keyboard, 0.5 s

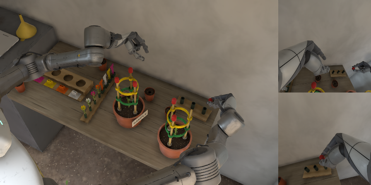R 333 1094 783, -46 67 58, 78 -1 63, 10, tips 14 25 135, 19 53 135, 7 48 68, -11 46 60. L 21 895 871, 65 72 -24, -35 0 -94, 15, tips 15 -29 134, 17 -73 135, 7 -47 80, -11 -44 71. Base. Camera 2041, 0 80 60, 100 0 0

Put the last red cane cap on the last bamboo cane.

R> d34 r94 s29 k1 e9 x10 thumb 0 3 -2 index 0 -2 -2 L> a1 x1
